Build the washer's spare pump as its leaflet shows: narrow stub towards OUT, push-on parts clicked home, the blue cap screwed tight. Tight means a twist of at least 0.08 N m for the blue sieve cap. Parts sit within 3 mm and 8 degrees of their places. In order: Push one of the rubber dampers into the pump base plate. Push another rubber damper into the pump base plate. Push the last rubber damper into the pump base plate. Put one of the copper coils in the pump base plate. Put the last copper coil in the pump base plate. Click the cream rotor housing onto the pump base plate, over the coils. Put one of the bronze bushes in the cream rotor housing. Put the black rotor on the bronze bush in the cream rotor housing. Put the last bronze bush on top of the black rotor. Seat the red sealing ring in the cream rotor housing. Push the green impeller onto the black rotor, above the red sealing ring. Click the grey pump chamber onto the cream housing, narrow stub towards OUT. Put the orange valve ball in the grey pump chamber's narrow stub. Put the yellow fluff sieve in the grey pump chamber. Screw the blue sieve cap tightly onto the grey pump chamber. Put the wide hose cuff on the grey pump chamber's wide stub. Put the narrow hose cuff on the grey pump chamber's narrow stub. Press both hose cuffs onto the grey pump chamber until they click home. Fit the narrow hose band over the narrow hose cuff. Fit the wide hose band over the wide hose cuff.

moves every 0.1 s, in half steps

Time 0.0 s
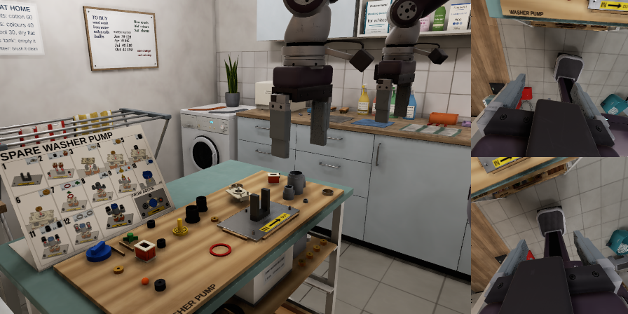C517 R594540447501600499573500568094e652448429 L527540384500600499574500567094e584448365

R503498499 L503498499
B503501501
B511502503
B522505505
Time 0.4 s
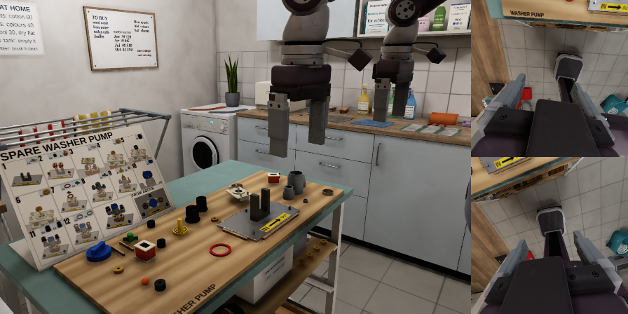C517 R592539447500600500573500568094e650448430 L526539385500600500574500568094e583448365

B533507508
B543509511
B550511513
B555512514
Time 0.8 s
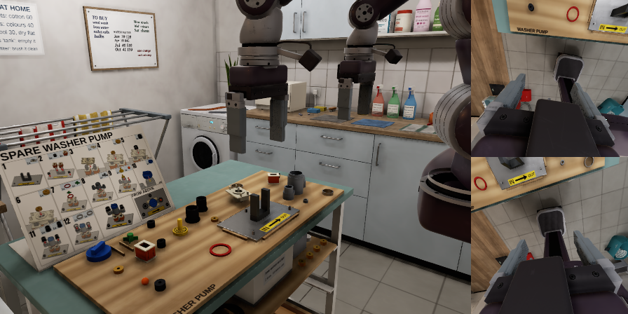C517 R572540458501600499571500571094e633448440 L508540393500600499571500570094e568448374

B559513514
B561514515
B559513515
B556512514
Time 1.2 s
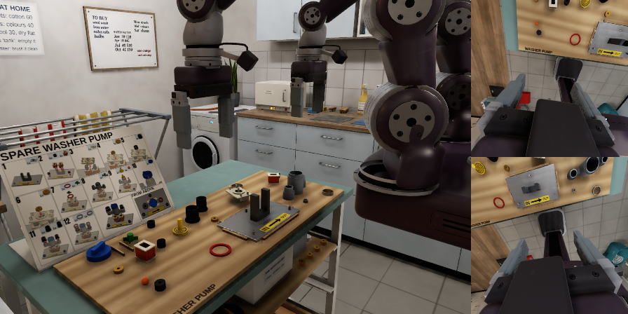C517 R545540469501600499567500574094e608448455 L485540402500600499568500573094e546448385

B552511513
B546510512
B537508509
B527506507
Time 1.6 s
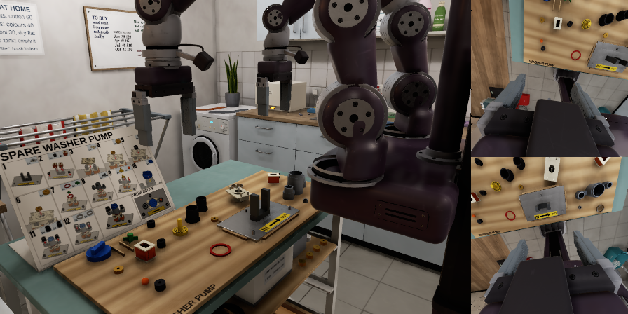C517 R526540477501600499565500576094e589448465 L468540407501600499565500576094e529448393

B516504504
hold
hold
hold
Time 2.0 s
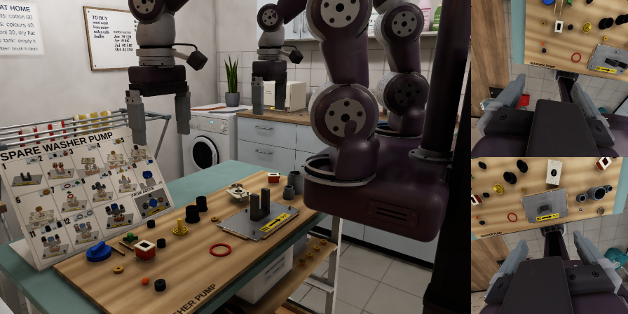C517 R525539477501600500564500577094e585448467 L467539407500600499565500576094e526448395

hold
hold
hold
hold
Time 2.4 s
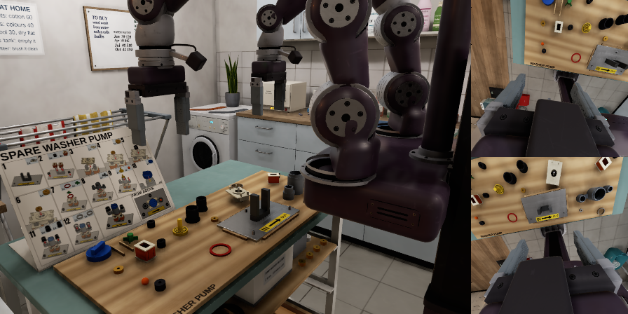C517 R524540477501600499564500576094e584448467 L466540408500600499565500576094e525448395

hold
R512522532500502500460 L497532517500500500460
R517546567500506500460 L488570537499500502460
R518556582500508500460 L483584546499500502460
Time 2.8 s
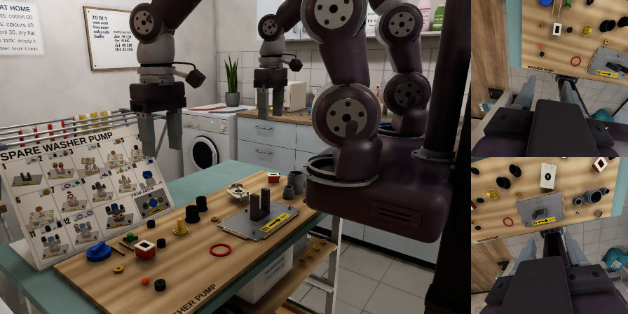C517 R527546486501600499567500575054e582449470 L465550412500600499565501576054e520450397

R517556583500506500486 L482584547500500500485
R519556580502506501500 L484582544
R520556578502506501500 L486582541
R521554576502506501500 L489582540
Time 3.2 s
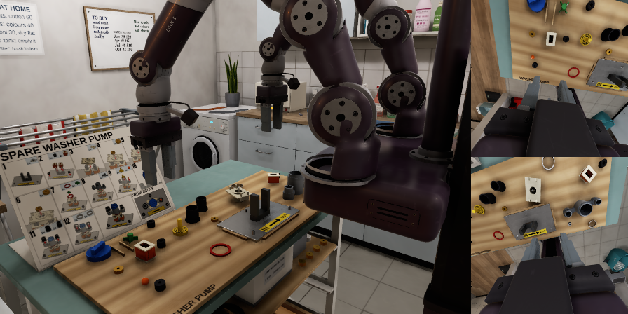C517 R530559504501600498570501571044e576453479 L461568422501600498565501576039e506458405

R521554576502506501500 L488584541
R519558575503506499500 L486584541501498503500
R519560577503508499500 L486584541
R519558577 L486584541
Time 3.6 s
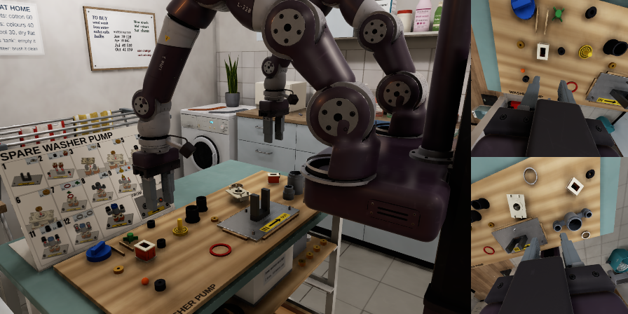C517 R534572521501600498574501568044e571461491 L458587431500600498564501576039e495471413

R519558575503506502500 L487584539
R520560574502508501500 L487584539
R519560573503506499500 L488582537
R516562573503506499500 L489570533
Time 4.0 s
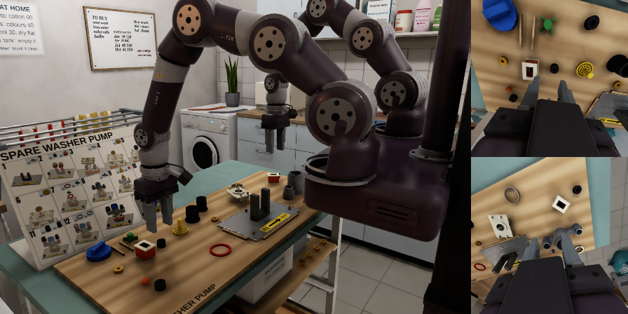C517 R537584535501600498576501564044e567471504 L455604439500600498564501576039e486486422

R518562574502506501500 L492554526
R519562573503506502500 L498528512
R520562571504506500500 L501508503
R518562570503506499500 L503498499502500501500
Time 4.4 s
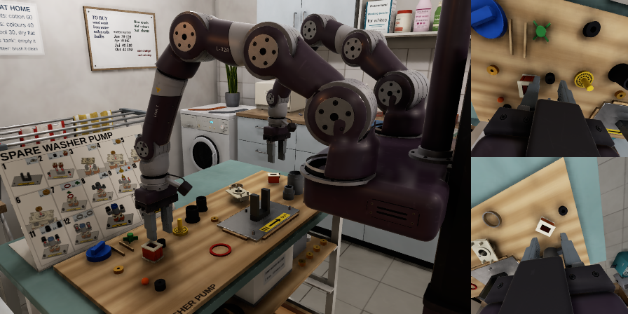C517 R542600553501600499580500560044e567484517 L454611443500600499564501576039e484493425

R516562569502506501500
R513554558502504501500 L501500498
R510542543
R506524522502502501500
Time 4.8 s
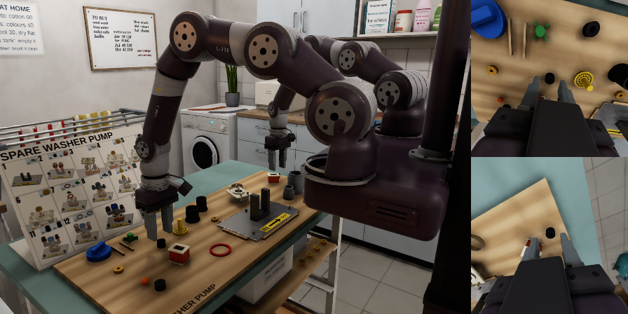C517 R544611564500600498581501558044e568498526 L454611443500600499564501576039e484493425

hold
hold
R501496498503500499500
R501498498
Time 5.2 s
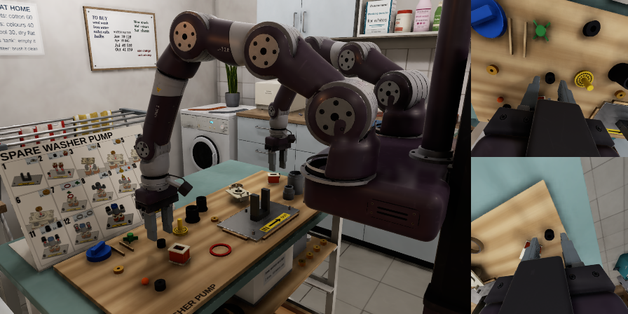C517 R544611564501600499582500558044e568499526 L454611443500600499564501576039e484493425

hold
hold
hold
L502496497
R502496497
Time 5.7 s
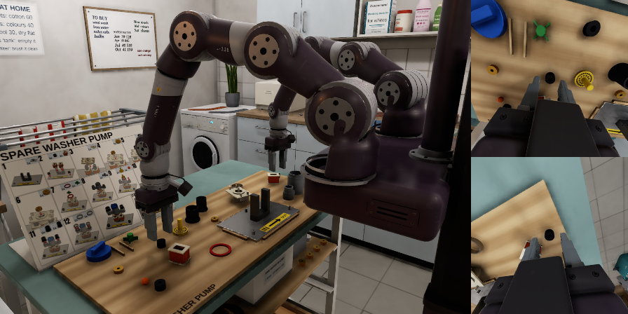C517 R544611564501600499582500558044e568499526 L454611442500600499564501576039e484493424

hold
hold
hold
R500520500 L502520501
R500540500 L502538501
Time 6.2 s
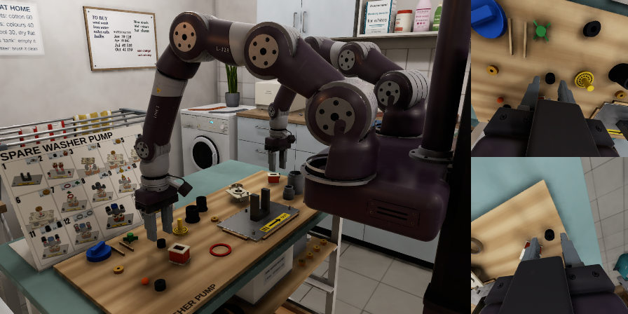C517 R544613564501600499582500558044e567501527 L454613443500600499564501576039e483494425

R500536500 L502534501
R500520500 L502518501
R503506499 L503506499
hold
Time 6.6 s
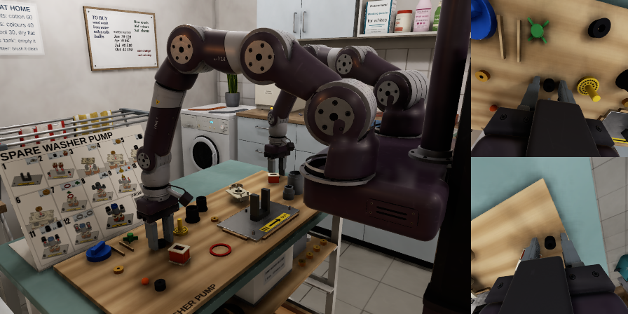C517 R544619564501600499582500558044e567505528 L454618443500600499564501576039e482498426

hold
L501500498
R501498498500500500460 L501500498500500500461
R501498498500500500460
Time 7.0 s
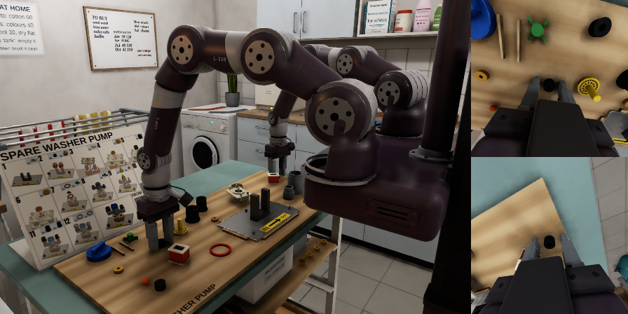C517 R544619564501600499582500558042e567505528 L454618443500600499564501576027e482499426

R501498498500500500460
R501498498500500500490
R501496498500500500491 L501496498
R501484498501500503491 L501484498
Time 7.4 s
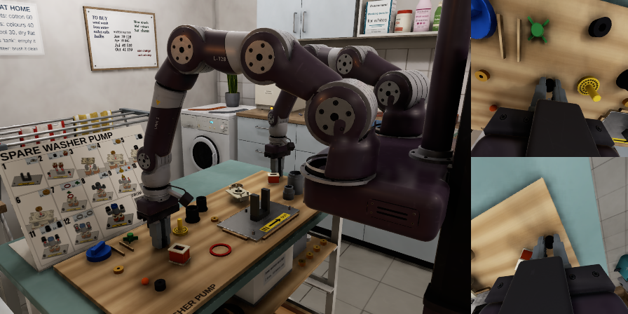C517 R544618564501600499582500558017e567505528 L454618443500600499564501576016e482498426

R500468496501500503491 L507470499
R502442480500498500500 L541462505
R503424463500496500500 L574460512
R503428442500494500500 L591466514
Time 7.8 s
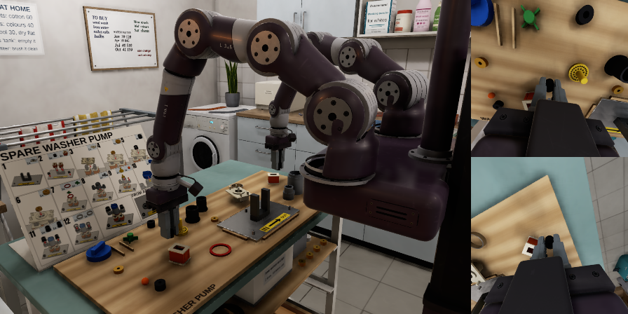C517 R544607560499600500581500559017e568494524 L462611444499600499564501576016e488490427

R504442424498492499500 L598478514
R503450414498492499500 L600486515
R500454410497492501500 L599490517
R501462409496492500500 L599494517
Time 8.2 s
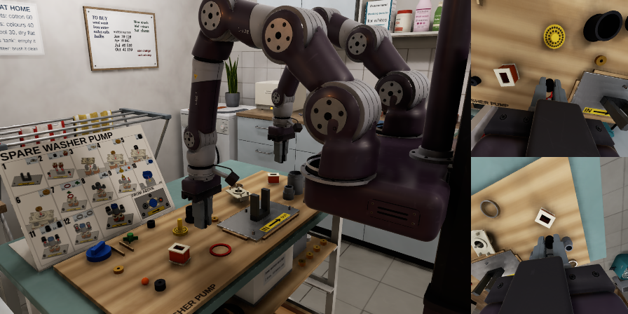C517 R544596543499600500577500564017e568479513 L484607447499600499565501576016e499483433

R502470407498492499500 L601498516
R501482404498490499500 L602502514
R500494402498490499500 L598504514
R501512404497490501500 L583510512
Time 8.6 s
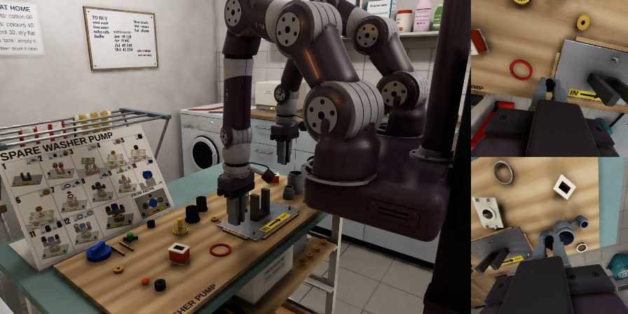C517 R544591523500600500573500569017e567471501 L505607451500600499565501576016e511481440

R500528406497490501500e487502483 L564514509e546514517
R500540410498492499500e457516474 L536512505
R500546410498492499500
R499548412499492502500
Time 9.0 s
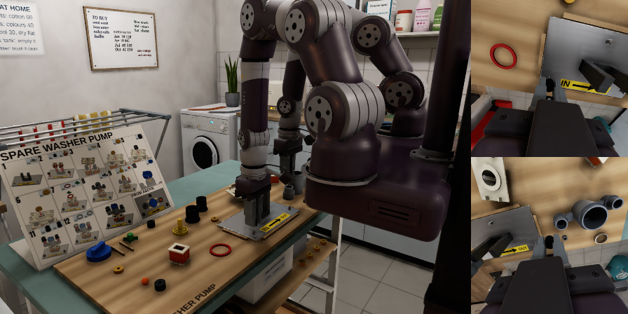C517 R544599503500600499568500573017e558474494 L514609452500600499564500576016e518483442

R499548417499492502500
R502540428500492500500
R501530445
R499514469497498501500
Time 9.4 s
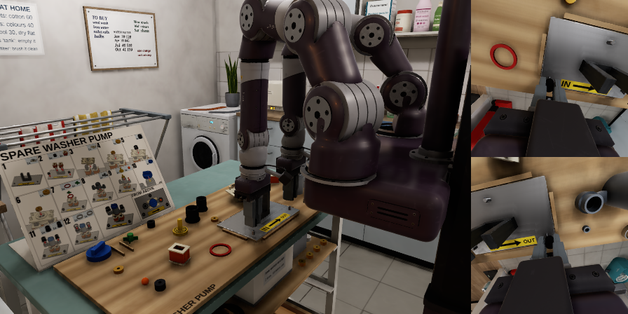C517 R544609488500600500564500577017e551482485 L514609452500600499564500576016e518483442

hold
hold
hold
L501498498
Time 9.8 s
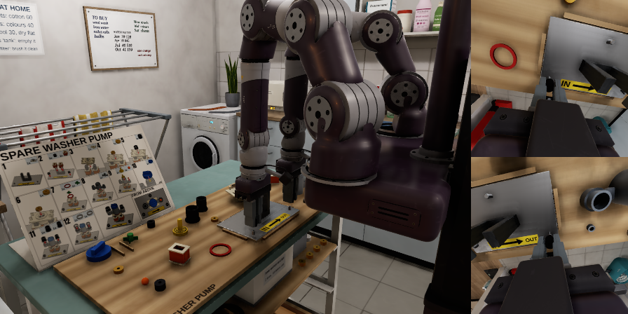C517 R543609487500600499564501577017e554482483 L514609452500600499564501576016e518483442

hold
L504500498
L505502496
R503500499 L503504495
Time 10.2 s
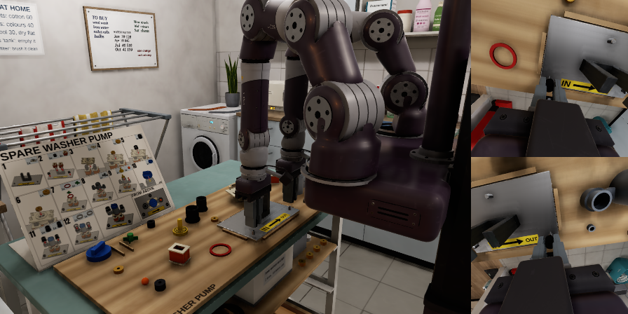C517 R543609487500600499564501577017e554483483 L514610451500600499565500576016e518483442

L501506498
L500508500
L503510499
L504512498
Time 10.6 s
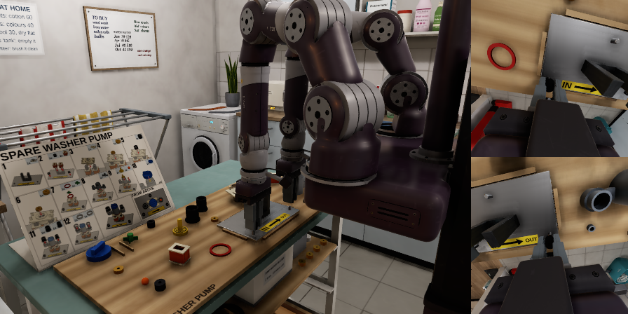C517 R543609487500600499564501577017e554483483 L514612451500600499564501576018e518485442

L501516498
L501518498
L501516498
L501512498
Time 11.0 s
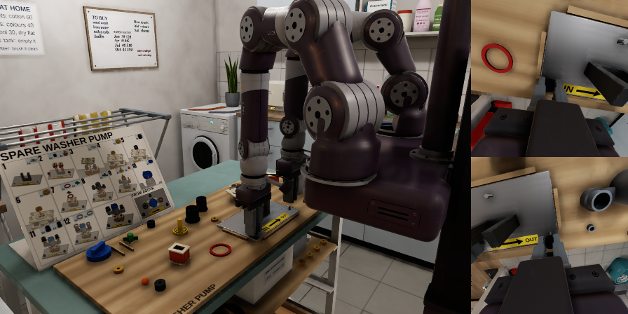C517 R543609487500600499564501577017e554483483 L514616451500600499564500576019e518489442

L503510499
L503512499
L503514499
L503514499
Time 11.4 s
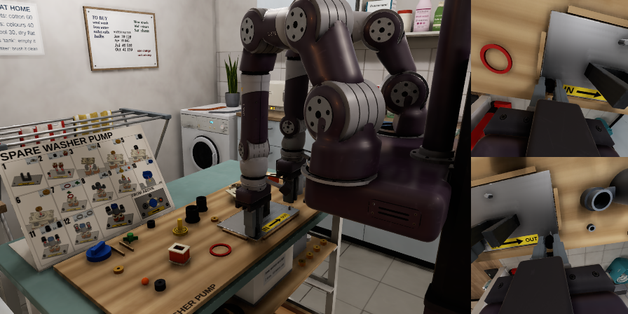C517 R544609487500600499564501577017e554483483 L514616451500600499564501576019e518489442

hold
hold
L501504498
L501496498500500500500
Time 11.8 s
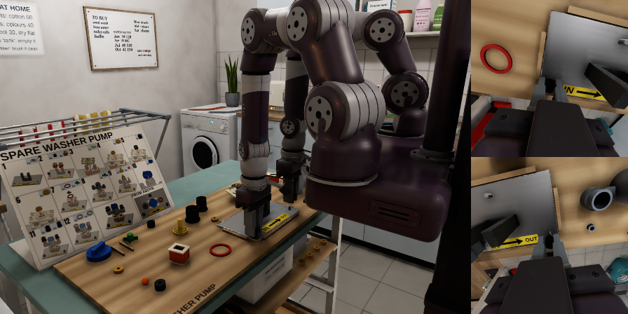C517 R544610487500600499564501577017e554483483 L514616451500600500564500576019e518489442

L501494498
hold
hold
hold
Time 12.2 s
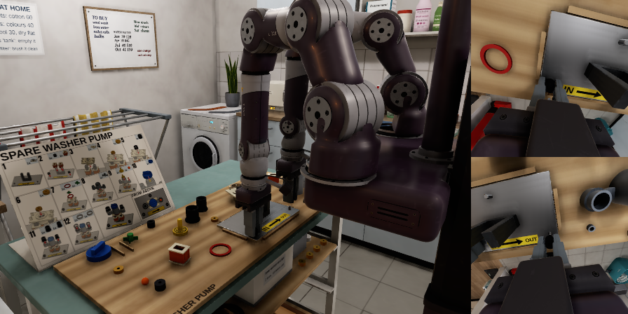C517 R544609487500600499564501577017e555483483 L514616451500600500564500576019e518489442

hold
L503496499500500500525
hold
hold
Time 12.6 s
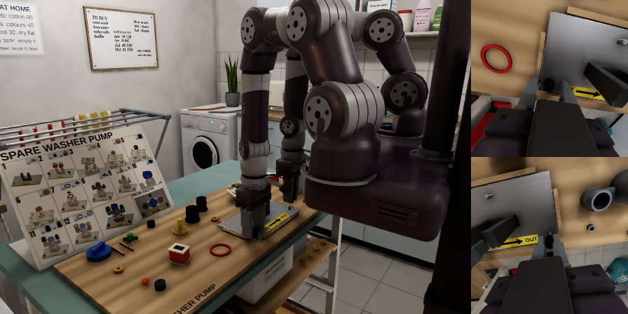C517 R544609487500600499564501577017e554483483 L514616451500600500564500576044e518489442

hold
L501494498
L501484498
L486468501
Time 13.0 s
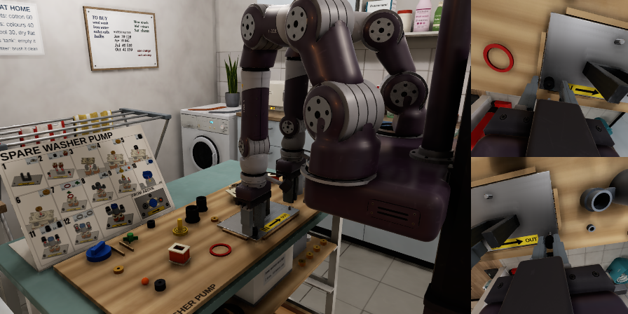C517 R543609487500600499564501577017e554483483 L514613451500600499565501576044e518487442

L459452507
L435450514
L417462517
R501502498 L410474518
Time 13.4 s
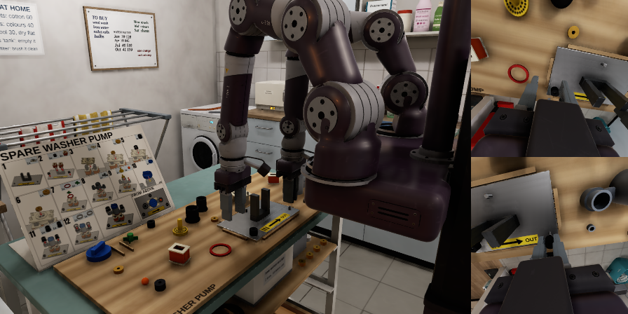C517 R543609487500600499564501577017e554483483 L498604455500600500565500576044e512480437

R502508501 L409478520
R502512501 L406480520
R500512500 L407482519
R503514499 L407486519
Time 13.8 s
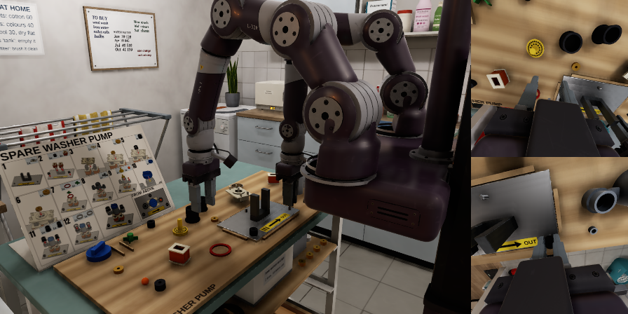C517 R543612487500600499564501577017e554485484 L478600460500600499564500576044e503482434

R503516499 L406494520
R501516498 L406504520
R501518498 L407512519
R501522498 L409524520502500501500
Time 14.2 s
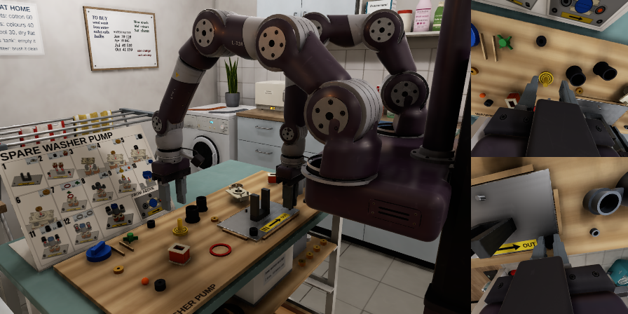C517 R543615487500600500564501577018e554488484 L458602465501600499564500576044e493491434

R501522498 L413538520
R501512498500500500500 L425540515
R501512498 L441536510
R501514498 L461524508
